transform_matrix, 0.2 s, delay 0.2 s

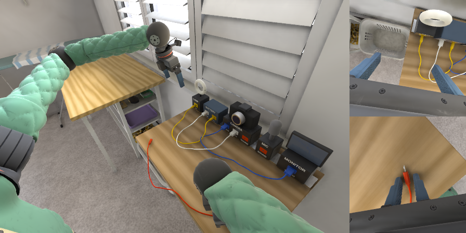R 601 20 14, 19 -6 -98, -31 -95 0, 24. L 627 545 202, 20 6 -98, 28 -96 0, 110. Camera 459 -151 575, 16 76 -64, 95 -30 -12
right matrix: 0.933 -0.308 0.186 0.601 -0.302 -0.951 -0.061 0.020 0.195 0.001 -0.981 0.014; gripper: 0.024
left matrix: 0.939 0.280 0.201 0.627 0.274 -0.960 0.060 0.545 0.209 -0.001 -0.978 0.202; gripper: 0.110

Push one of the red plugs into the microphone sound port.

right matrix: 0.933 -0.308 0.186 0.600 -0.302 -0.951 -0.061 0.019 0.196 0.000 -0.981 0.012; gripper: 0.000
left matrix: 0.939 0.281 0.201 0.627 0.274 -0.960 0.060 0.545 0.209 -0.002 -0.978 0.202
